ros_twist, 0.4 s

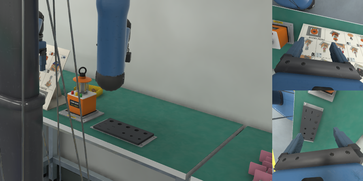R 383 -49 228, 7 4 -100, 90 42 8, 94. L 328 378 196, 0 0 -100, 3 100 0, 80. Base. Camera -966 -957 765, 80 49 -34, 54 -84 7

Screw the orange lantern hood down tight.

right_twist: {linear: {x: 0.000, y: -0.018, z: -0.005}, angular: {x: -0.03, y: 0.00, z: 0.10}}
right_gripper: {position: 0.094}
left_twist: {linear: {x: 0.000, y: 0.000, z: 0.000}, angular: {x: 0.00, y: 0.00, z: 0.00}}
left_gripper: {position: 0.080}
cmd_vel: {linear: {x: 0.000, y: 0.000}, angular: {z: 0.000}}
